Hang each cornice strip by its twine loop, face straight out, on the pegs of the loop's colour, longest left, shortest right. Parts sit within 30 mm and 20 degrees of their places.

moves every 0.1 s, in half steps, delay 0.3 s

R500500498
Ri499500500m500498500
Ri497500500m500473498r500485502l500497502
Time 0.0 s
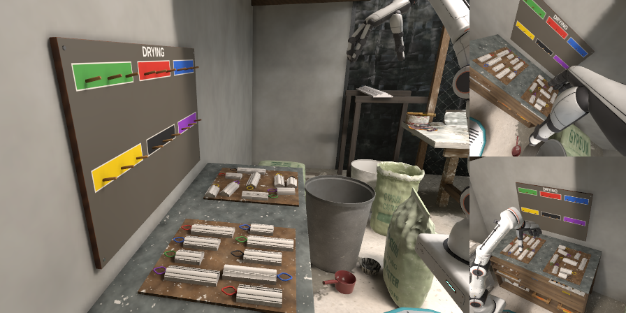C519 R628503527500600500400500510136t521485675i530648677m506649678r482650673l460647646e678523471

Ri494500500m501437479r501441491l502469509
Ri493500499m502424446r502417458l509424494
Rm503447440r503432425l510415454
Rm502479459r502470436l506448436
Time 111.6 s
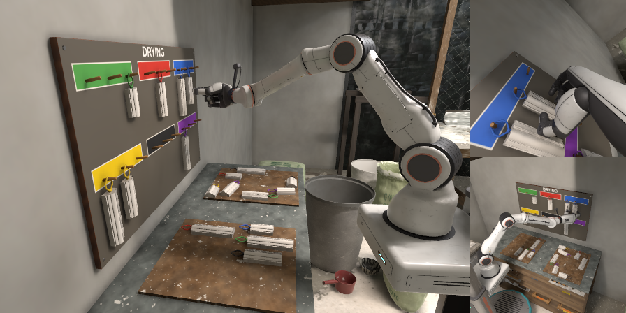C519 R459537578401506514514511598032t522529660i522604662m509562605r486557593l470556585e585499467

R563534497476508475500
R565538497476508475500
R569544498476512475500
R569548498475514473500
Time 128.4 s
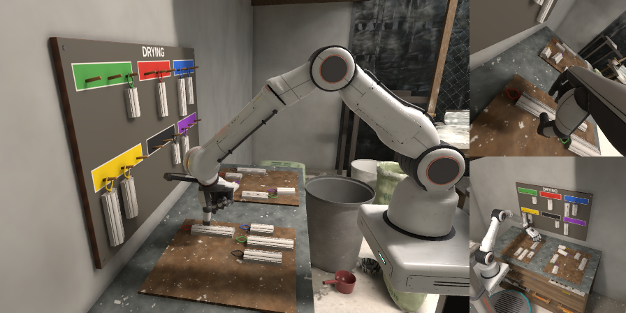C519 R477637477500600500519500598033t522529660i522604661m509562605r486557594l470555584e557511434

hold
R500512498500502500500
R497528497
R498544499
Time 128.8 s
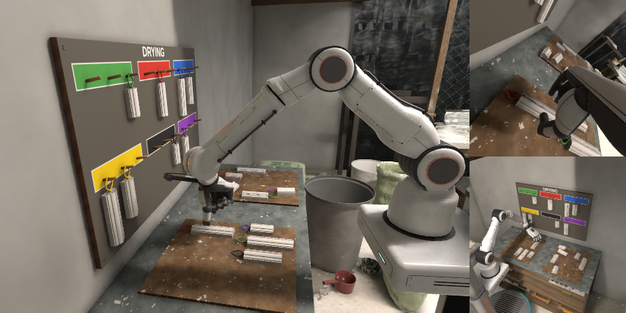C519 R477637477500600500519500598033t522529660i522604661m509562605r486557594l470555584e557511434

R500548500
R504544499
R502532500
R502516500
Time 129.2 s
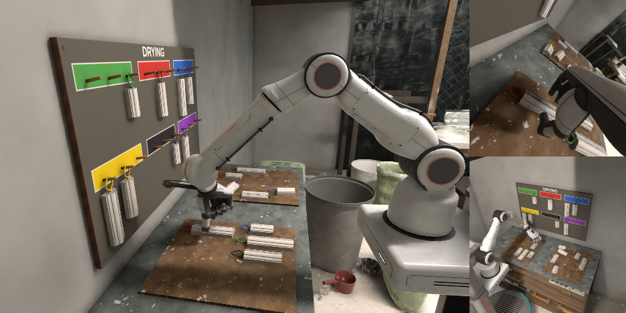C519 R476645477501600500520500598033t522529660i522604661m509562605r486557594l470555584e553516434

hold
hold
R502502501t501503495i501497495
Rt502509495i502492495
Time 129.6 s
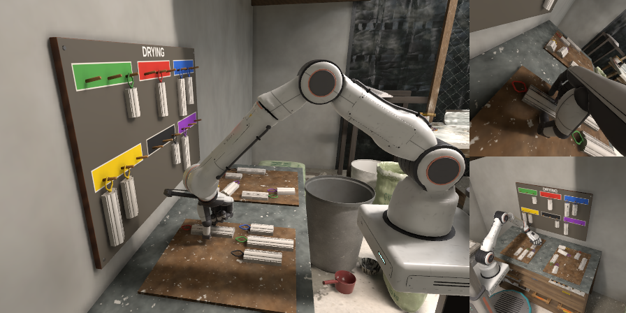C519 R476650477500600500520500598033t522529660i522604661m509562605r486557594l470555584e551518435

R502504500t501506498i500499500
R502502500t500502501i500499501m500500499r500500499l500500499
R502502500t500503501i501495500m500500496r500500496l501500496
R502504501t500506499i501491497m500500495l501501496
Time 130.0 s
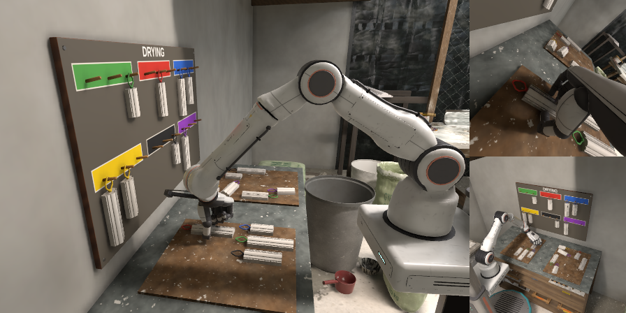C519 R476650477500600500520500598026t523534656i523600658m509562605r486557594l470555584e551518435

Ri501493498m500500495r500500496l501501496
Rt501507497i501493497m500500495r500500496l501501496
Rt502510495i502491495m500500496r500500496
Rm500500496r500501496l500501497
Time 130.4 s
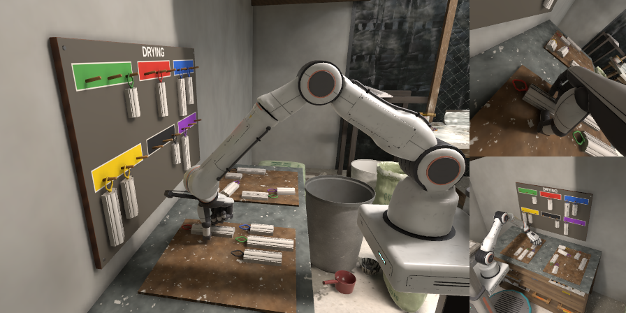C519 R476651477500600500520500598025t523534657i523599658m509562600r486557590l470556580e551519435

R500496500t501509496m500500496r500501496l500501497
R500476500m500500496r500501496l500501497
R500452502501500504500m500500496r499501496l500501497
R501428504503500512500
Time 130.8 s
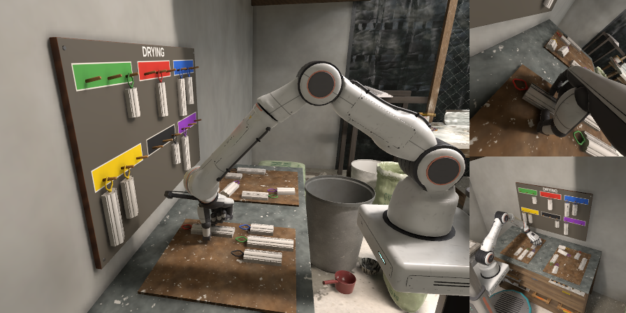C519 R476651477500600500520500598024t524535655i524598656m509562594r486558584l470558576e551519435

R499412504505500521500m500502498r499502498l500501499
R497402503507500531500
R497400503508502535500
R495396505508502535500m500501499r500502499
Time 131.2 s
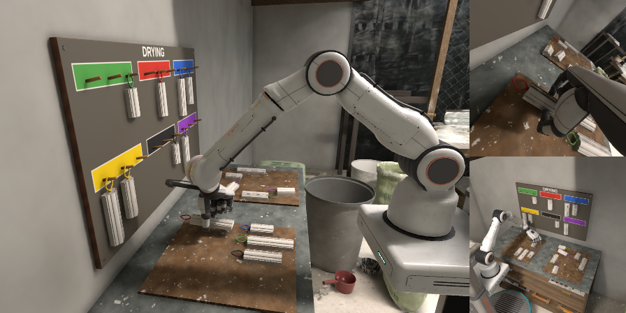C519 R475637478491600502520499598025t524535655i524598656m509562590r486559581l469559573e559509434

R491392506508500535500
R489394507508500535500
R487396507508502535500
R486394510506502534500
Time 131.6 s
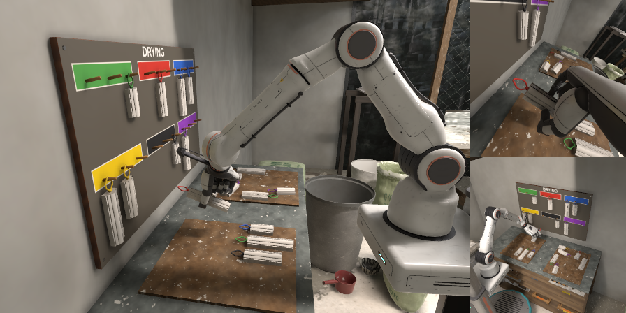C519 R472615479465593508520499598026t524535655i524598656m509564589r486561580l469559573e574495432

R484394510506500534500
R482394510508500533500
R481396509508502535500
R478398509508502535500
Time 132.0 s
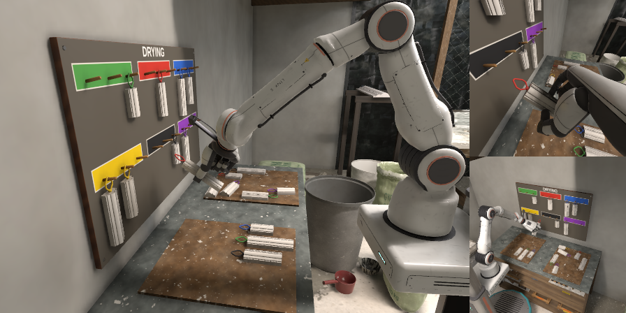C519 R467592481443581513521500598026t524535655i524598656m509564589r486561580l469559573e588487430

R478400509508500535500
R476400512509500537500
R474404512509502539500
R472410511509502539500
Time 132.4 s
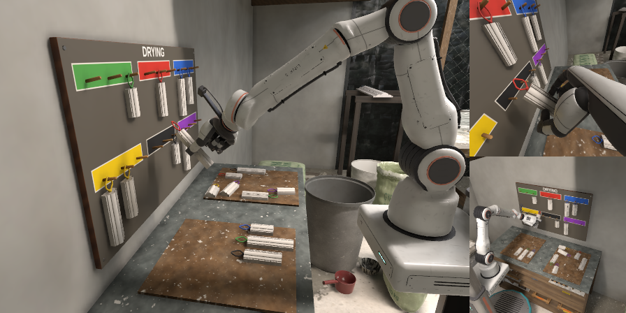C519 R461569483424563517522500598026t523535655i524598656m509564589r486561580l469559573e596484429

R470416511509500539500
R470426511509500539500
R470436511509500539500
R469448509509502539500
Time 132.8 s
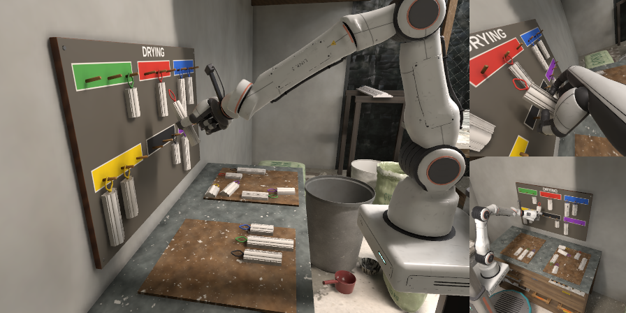C519 R454548486410538521522500597026t523535655i524598656m509564589r486561580l469559573e598483429

R467458510509502537500
R467472508507500531500
R469482507506500523500
R482490504
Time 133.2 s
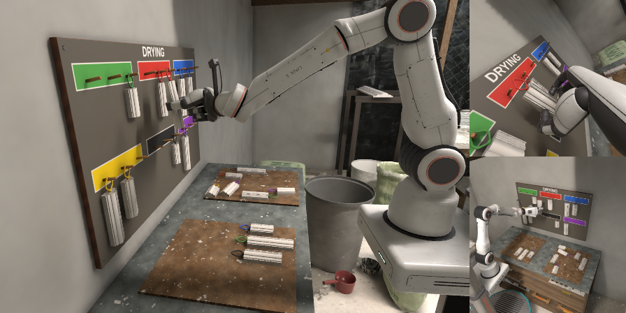C519 R446535488403511523523500597026t523535655i524598656m509564589r486561580l469559573e592486430

hold
hold
hold
R490508502
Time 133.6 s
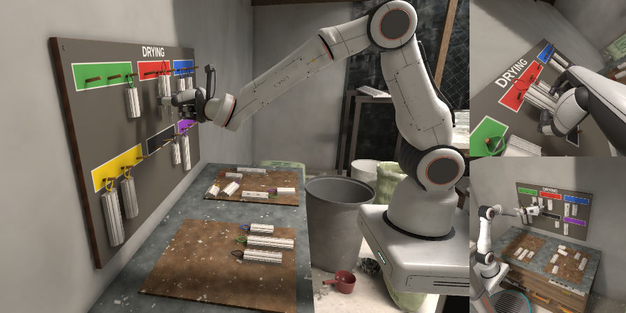C519 R442532489403500523523500597026t523535655i524598656m509564589r486561580l469559573e586488431

R476514504
R468514505500500502500
R466508506500498502500
R469508507
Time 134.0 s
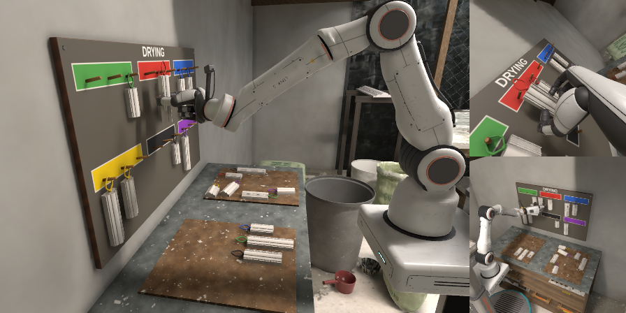C519 R439534489403501523523500597026t523535655i524598656m509564589r486561580l469559573e584489431

R471510507
R479516505
R488520503
R498512500
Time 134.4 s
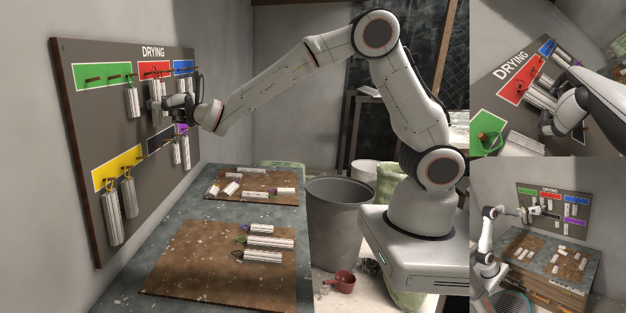C519 R431536490403500522522500597026t523535655i524598656m509564589r486561580l469559573e577493432

hold
R502498500
hold
Rt501506499i501493498
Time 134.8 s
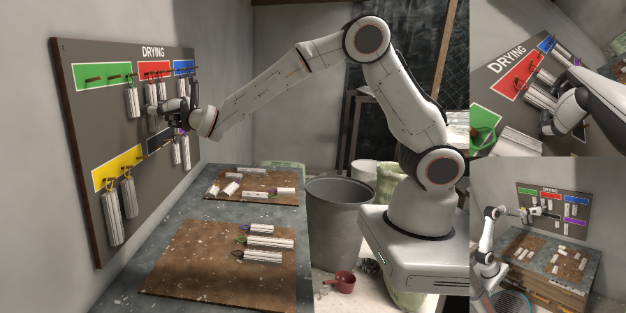C519 R430539491403500522522500597026t524535655i524598656m509564589r486561580l469559573e574495433

Rt500502499i500498499
R504498499t500499500i500501500
Rt500499500i500501500
Rt500498500i500502500
Rt499498501i499502502
hold
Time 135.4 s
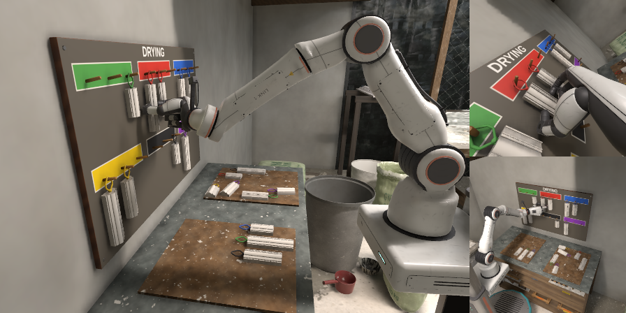C519 R430539491402500522522500598029t524532655i524600656m509564589r486561580l469559573e574495433

Rm500499503r500499502l500499502
Rt500500501m500498509r500496505l501497504
Rm500497511r500497509l501497508
Rm500499510r500500506l500499505
R504498501m500500507r500500504l501500503
R506498501r500500503l501500502
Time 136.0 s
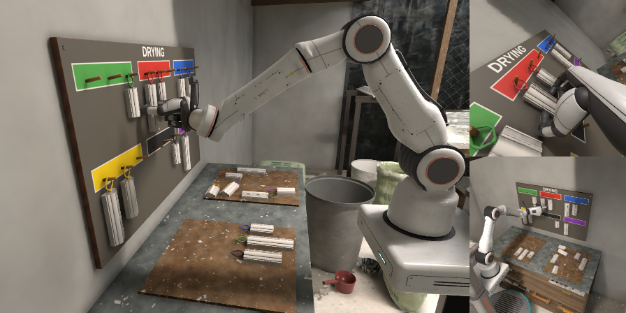C519 R430539491402500522522500598030t523531656i523602658m509562595r486558584l469557576e574495433

Rm500500503l501500502
Rr500500503l500500502
Rr500500503l500500503
hold
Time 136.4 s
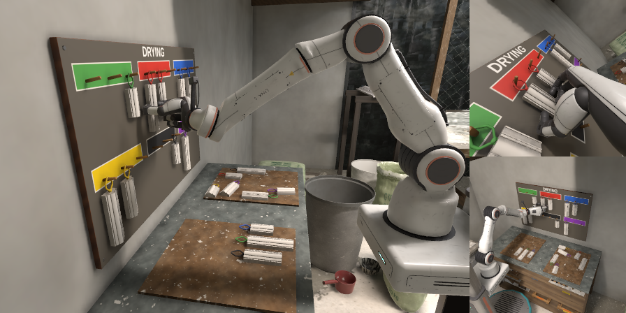C519 R430539491402500522522500598030t523531656i523602658m509562604r486558590l470556581e575495433

R506498499t499499503i499502504r500499502
R519500495500500498500l501499501
R539504493499500496500t499499502
R560514486498500490500t500499501
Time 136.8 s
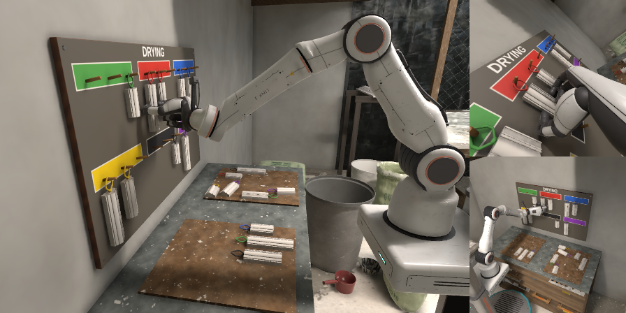C519 R430539491402500522522500598030t523531657i523602658m509562605r486558593l469556584e575495433

R573526476496500484500t500499501
R579540469494500477500
R578552467493500471500
R575560468492500467500
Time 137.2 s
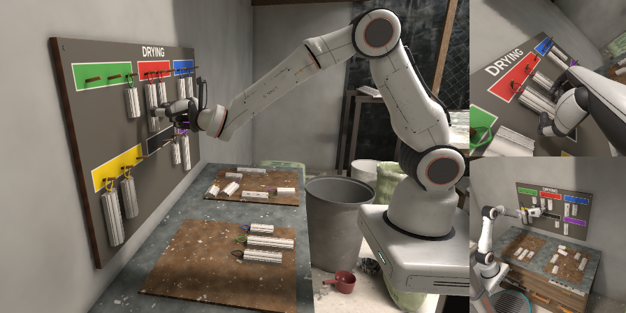C519 R439542488403505522522500598032t522529660i522604662m509562605r486557594l470555585e584489431

R570564465492498465500
R568566465491498463500
R567568463493500463500
R565568462493500461500
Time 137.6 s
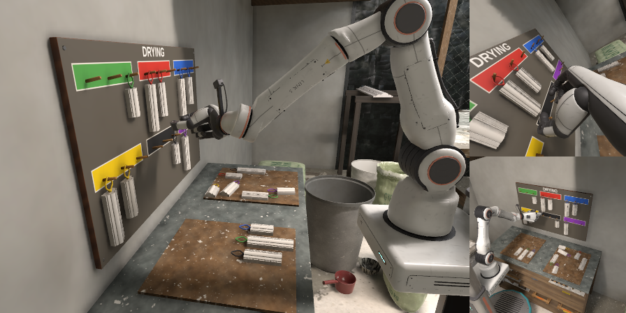C519 R456555481406527521522500598033t522529660i522604662m509562605r486557594l470555585e596484428

R563570462491500461500
R559568463491498463500
R561572461491498461500
R561570461491498461500
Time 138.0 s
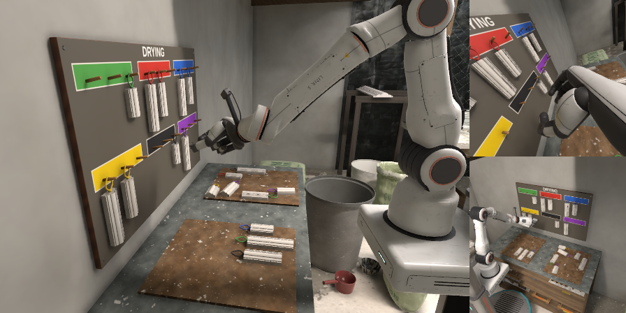C519 R471571473417552519521499598033t522529660i522604662m509562605r486557594l470555585e603482426

R559570461491500461500
R558572459491500461500
R558574459491498461500
R558572459491498461500
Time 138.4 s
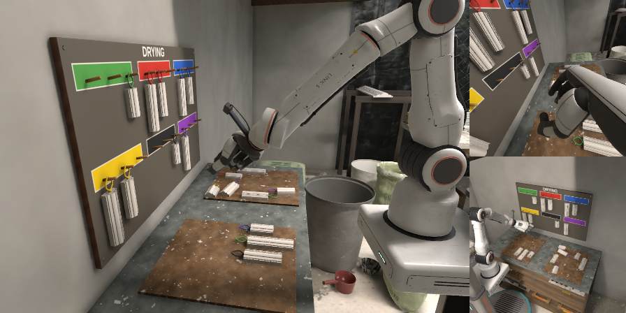C519 R484587465434573515520499598033t522529660i522604662m509562605r486557594l470555585e605482425

R558572459491500461500
R558572457491500461500
R558574457491498461500
R556576458489498462500
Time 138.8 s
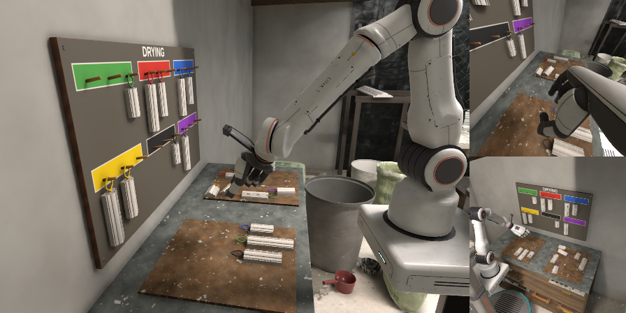C519 R498604456456589510520499598033t522529660i522604662m509562605r486557594l470555585e601483424

R554576460489500464500
R547574464492500467500
R542570469493498473500
R528558481493498481500
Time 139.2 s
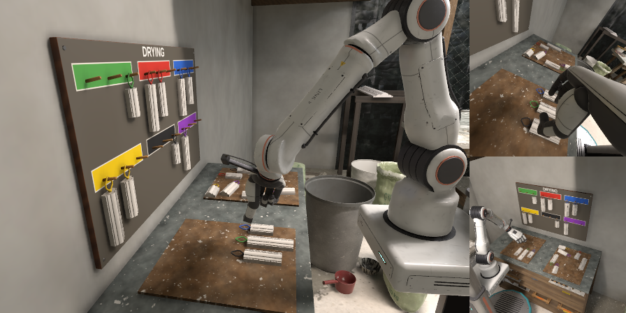C519 R511620447482598504519499598033t522529660i522604662m509562605r486557594l470555585e591486421

R516542490495500489500
R507522496
hold
hold
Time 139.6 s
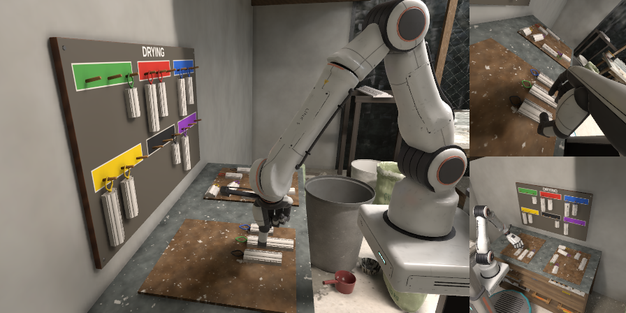C519 R520635441499600501519499598033t522529660i522604662m509562605r486557594l470555585e581491418

hold
R493510498
R486522493
R486536493500502500500
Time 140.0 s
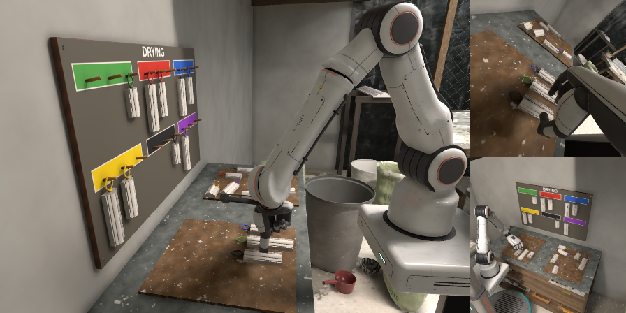C519 R520637440500600500519500598033t522529660i522604662m509562605r486557594l470555585e581491418

R493544496
R500544500
R500532500
R501516494
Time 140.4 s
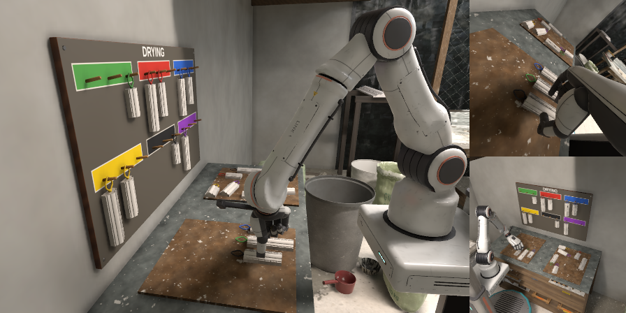C519 R517642439500600500520500598033t522529660i522604662m509562605r486557594l470555585e574496416

R499504488
R499500486
R499500488
R501504496i500499499
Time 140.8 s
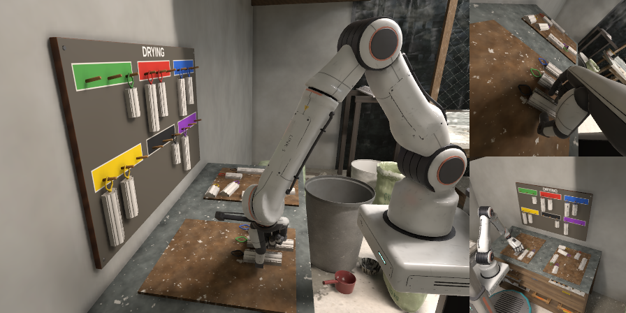C519 R517649438500600500520500598033t522529660i522604662m509562605r486557594l470555585e570498415

R503506503
R503504505
R503500503
hold
